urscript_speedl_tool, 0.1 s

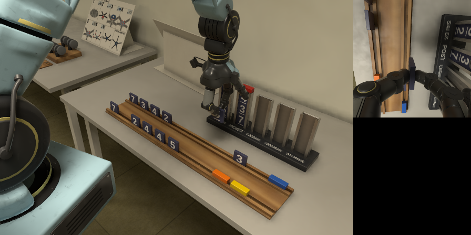R 132 504 791, 8 99 9, 69 -12 71, 2, tips 0 -14 175, 30 107 171, 0 11 177, -30 108 170. Camera 678, 0 56 83, 100 0 0

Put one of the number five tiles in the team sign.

speedl(in_tool([-0.089, 0.182, -0.108, 0.00, 0.00, 0.00]), a=5)
rq_move(255)
set_thumb([0.000, 0.000, 0.000])
set_index([0.000, -0.031, 0.017])
set_middle([0.000, 0.000, 0.000])
set_ring([0.000, 0.000, 0.000])
